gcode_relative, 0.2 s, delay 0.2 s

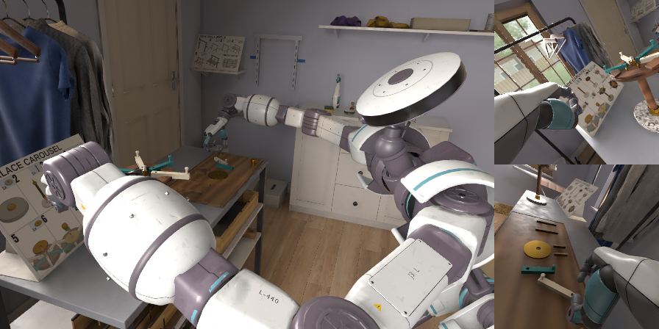R 683 -773 870, -8 12 -99, 79 61 1, 15, tips 24 33 133, 26 83 135, 9 54 92. L 912 201 1064, 24 -23 -94, -66 67 -33, 0, tips 45 -96 117, 40 -136 150, 7 -49 81. Base. Camera 539 864 1469, 0 -93 -37, -100 -1 4

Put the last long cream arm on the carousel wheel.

T1 G91 G1 X-13.4 Y19.2 Z-8.4 A0.0 B0.0 C0.0 S15.1
